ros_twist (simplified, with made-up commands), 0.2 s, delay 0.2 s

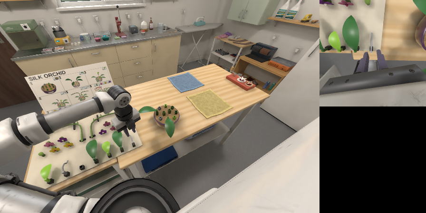R 584 -48 111, -1 0 -100, 25 -97 -1, 24. Base. Camera 242 -36 607, 62 -31 -72, -45 -89 0

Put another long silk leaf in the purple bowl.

twist: {linear: {x: -0.038, y: 0.090, z: -0.067}, angular: {x: 0.00, y: 0.02, z: -0.22}}
gripper: {position: 0.024}
cmd_vel: {linear: {x: 0.000, y: 0.000}, angular: {z: 0.00}}
